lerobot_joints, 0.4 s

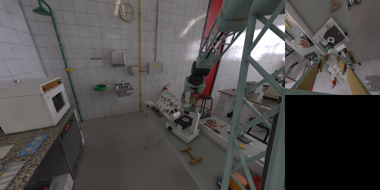R joints 35 12 115 1 22 -1, 651 -427 363, 43 -28 -86, 57 82 1, 52. Torso joints 65. Base. Camera 68 180 713, 88 -30 -37, -32 -95 0
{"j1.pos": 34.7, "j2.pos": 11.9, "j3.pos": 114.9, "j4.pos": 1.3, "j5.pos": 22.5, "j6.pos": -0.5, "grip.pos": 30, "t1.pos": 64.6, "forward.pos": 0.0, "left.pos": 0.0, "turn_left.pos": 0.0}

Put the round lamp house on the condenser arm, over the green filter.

{"j1.pos": 36.4, "j2.pos": 12.3, "j3.pos": 115.4, "j4.pos": 1.5, "j5.pos": 20.7, "j6.pos": -1.6, "grip.pos": 21, "t1.pos": 64.6, "forward.pos": 0.1, "left.pos": 0.0, "turn_left.pos": 0.0}
